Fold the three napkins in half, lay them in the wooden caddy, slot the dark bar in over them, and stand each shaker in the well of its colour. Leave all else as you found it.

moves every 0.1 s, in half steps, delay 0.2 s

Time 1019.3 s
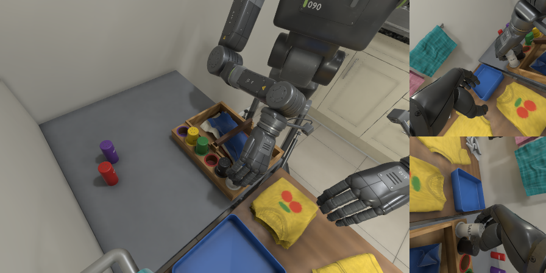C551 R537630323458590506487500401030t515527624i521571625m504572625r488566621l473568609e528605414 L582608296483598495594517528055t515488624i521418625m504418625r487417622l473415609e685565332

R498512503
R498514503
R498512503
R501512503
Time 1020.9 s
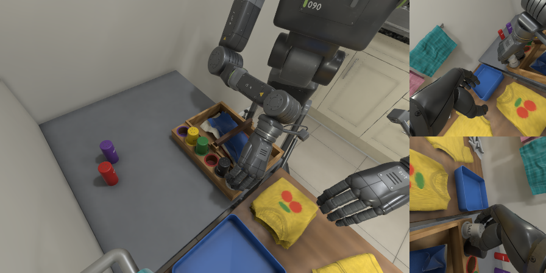C551 R537636323458590506487500401032t515525624i521572625m504573625r488566621l473568609e528606416 L582608296483598495594517528055t515488624i521418625m504418625r487417622l473415609e685565332

Rt500497500i500503500m500503500r500504500l500504500
Rm500502500
Rt500495500i500502500m500501500r500505500l500506500
Ri500499500r500505500l500506500
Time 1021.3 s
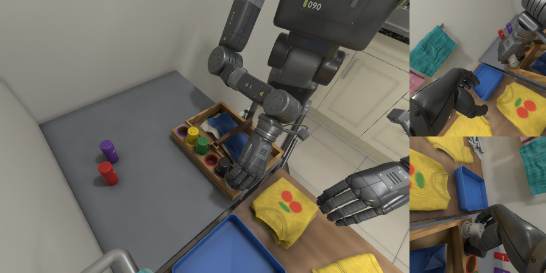C551 R537636323458590506487500401037t515523624i521575625m504575625r488570621l473571609e528606416 L582608296483598495594517528055t515488624i521418625m504418625r487417622l473415609e685565332

Rt500497500i500499500
R499498502
Rt500497500i500502500m500502500r500503500l500503500
Rt500497500r500503500
Ri500502500
